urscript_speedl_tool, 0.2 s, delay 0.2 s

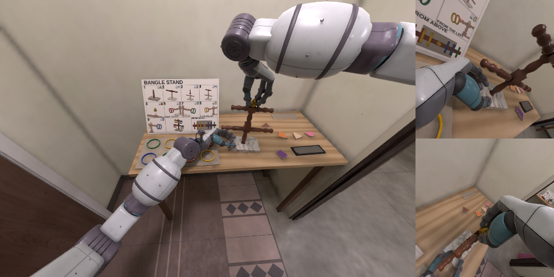R 190 288 519, 0 100 0, 95 0 32, 18, tips 22 38 153, 33 76 155, 9 76 154. L 124 507 504, 94 33 -6, -2 -12 -99, 30, tips 22 -33 153, 34 -83 155, 9 -83 154. Base. Camera 555, 0 69 72, 100 0 0

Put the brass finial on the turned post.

speedl(in_tool([0.002, 0.001, 0.000, 0.01, 0.01, 1.41]), a=5) # right
rq_move(249) # right
set_thumb([-0.005, 0.007, 0.002]) # right
set_index([0.000, 0.000, 0.000]) # right
set_middle([0.000, 0.000, 0.000]) # right
speedl(in_tool([0.000, 0.000, 0.000, 0.00, 0.00, 0.00]), a=5) # left
rq_move(189) # left
set_thumb([0.000, 0.000, 0.000]) # left
set_index([0.000, 0.000, 0.000]) # left
set_middle([0.000, 0.000, 0.000]) # left
set_base([0.000, 0.000, 0.00])
